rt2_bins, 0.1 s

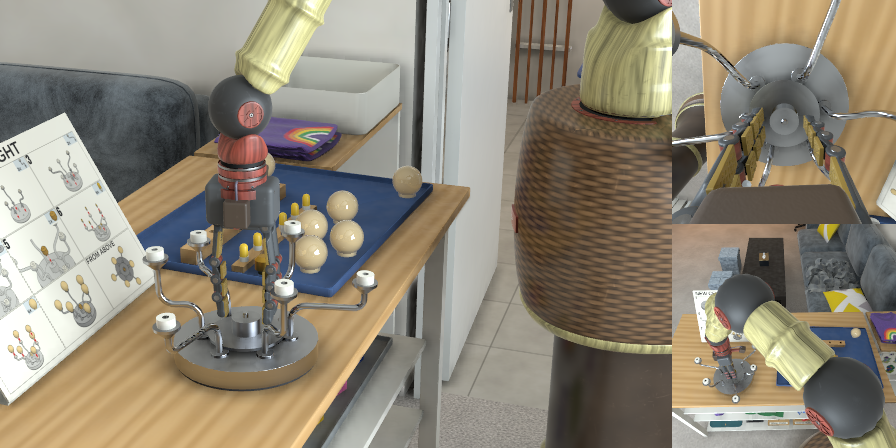R 602 283 942, 0 0 -100, 99 -12 0, 52. Base. Camera 436 1673 1602, 3 -93 -36, -100 -3 0

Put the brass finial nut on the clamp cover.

0 128 128 145 128 128 132 154 128 128 128
